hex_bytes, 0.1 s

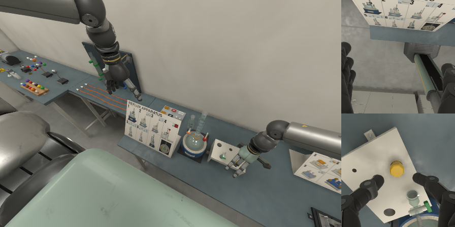R 389 674 209, -3 100 -3, -75 -5 -66, 42, tips 0 -30 145, 23 102 129, 0 29 146, -23 101 131. L -206 340 402, 0 100 0, 90 0 -43, 126, tips 0 76 145, 23 -74 147, 0 -74 147, -23 -74 147. Base. Camera 829, 0 77 64, 100 0 0

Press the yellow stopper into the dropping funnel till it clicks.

8057FD86F800800800AB2800800800800800800800800800800800800800800800800800800000800800800800800800800800800800800800800800800
